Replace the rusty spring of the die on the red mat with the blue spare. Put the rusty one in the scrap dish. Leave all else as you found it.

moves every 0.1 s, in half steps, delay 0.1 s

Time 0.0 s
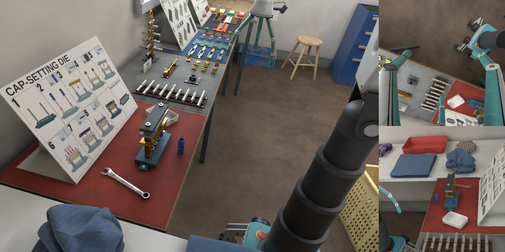C536 R569592499500600500465500406175t500404700i583548700m417548700e653506520

R501498496
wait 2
Re509522496
hold
Re514538492
R500496498e512546492
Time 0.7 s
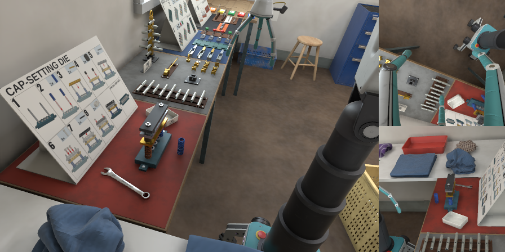C536 R569592499500600500465500406175t500404700i583548700m417548700e654508520

Re512558490
Re510572488
Re509580485
Re506592481
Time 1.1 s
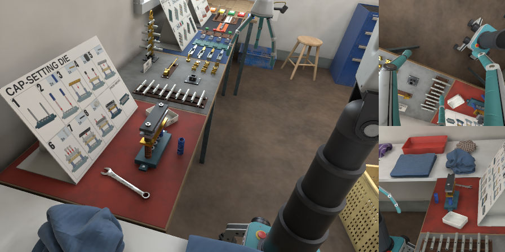C536 R569592499500600500465500406175t500404700i583548700m417548700e655517519

R492498486
R482498474
R471496458
R460496442
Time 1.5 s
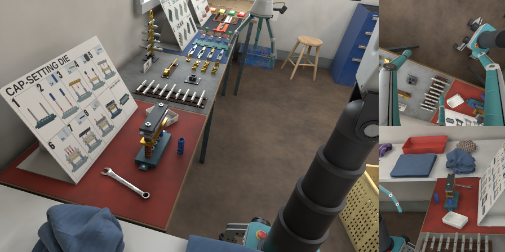C536 R566592495500600500465500406175t500404700i583548700m417548700e652525518

R452496430
R442496418
R429494399e385586482
R417494379e360560486
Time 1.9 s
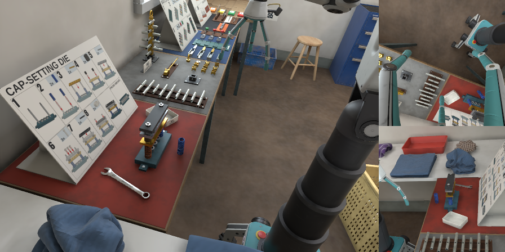C536 R558592484500600500465500406175t500404700i583548700m417548700e637541516

R409492367e345528489
R406492364e339502490
R407492365e340482484
R407494365e341466478
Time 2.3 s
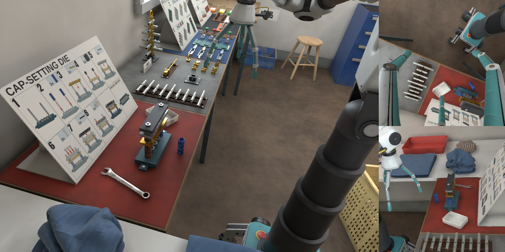C536 R542591462500600500465500406175t500404700i583548700m417548700e609545513

R409494365e345458469
R409494365e349456457
R409494367e357470440
R409494367
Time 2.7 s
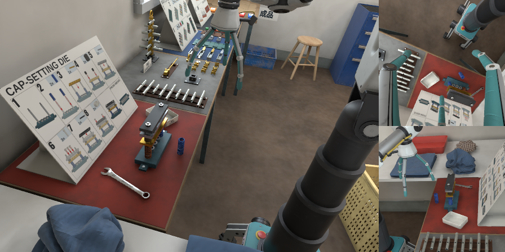C536 R526590440501600500465501406175t500404700i583548700m417548700e581538506

R414494372
R424494384e399488422
R445496414e427476446
R465496447e457476469
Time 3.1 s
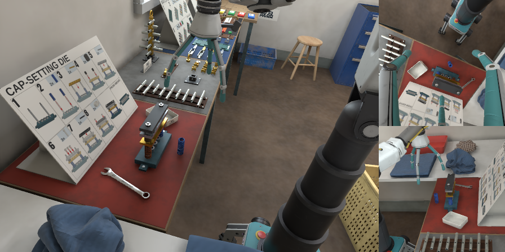C536 R513590421501600500465501406175t500404700i583548700m417548700e562537492

R483498472
R493496484
hold
R497498493
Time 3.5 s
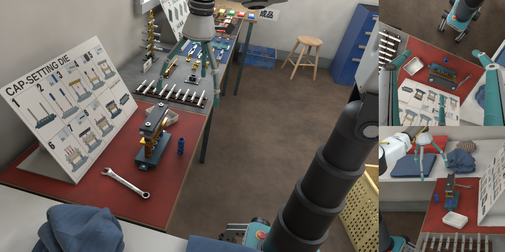C536 R510590417500600500465500406175t500404700i583548700m417548700e559535489

R499498496
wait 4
R503496494
hold
hold
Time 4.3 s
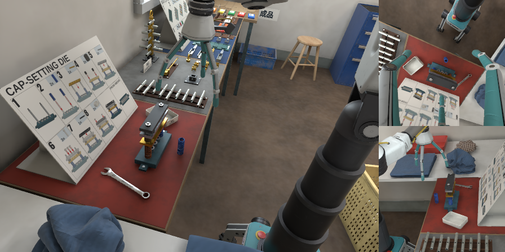C536 R510590417500600500465500406175t500404700i583548700m417548700e559535489

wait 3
R501496496
Re498506502
Re495510503
Re495516503
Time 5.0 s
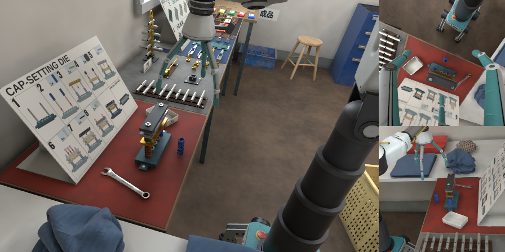C536 R510590417500600500465500406175t500404700i583548700m417548700e558536489

Re495518503
Re493520503
Re491522502
Re489526502
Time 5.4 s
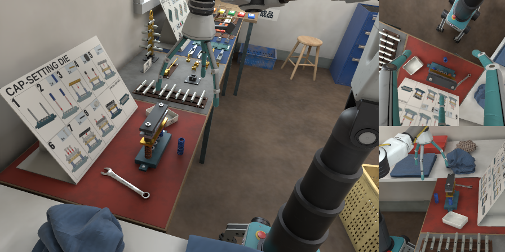C536 R510589417500600500465500406175t500404700i583548700m417548700e557539489

R502496498e487528502
Re487530502
Re486530501
Re486530499
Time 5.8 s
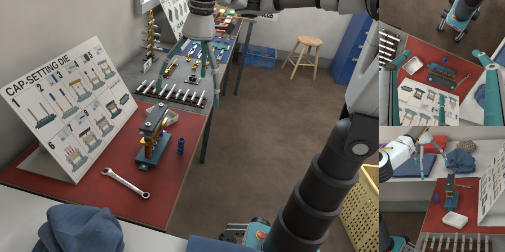C536 R510589417500600500465500406175t500404700i583548700m417548700e554544489

Re484530499
Re484530499
Re482530499
Re482530499
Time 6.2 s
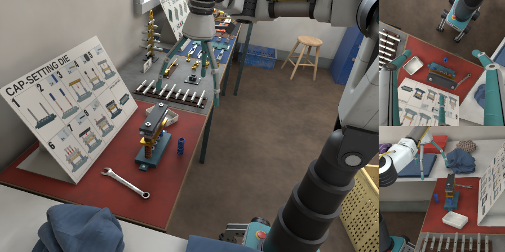C536 R510589417500600500465500406175t500404700i583548700m417548700e551549489

Re482528499
Re484526499
Re486518501
R501500496e489512504
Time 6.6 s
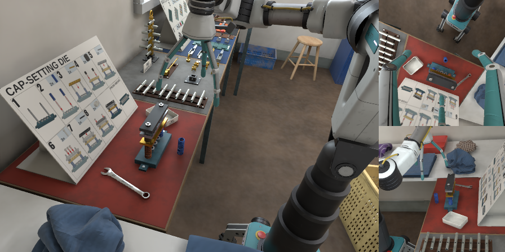C536 R510589417500600500465500406175t500404700i583548700m417548700e548553488

Re491506504
Re493506505
hold
R502500498e497504506
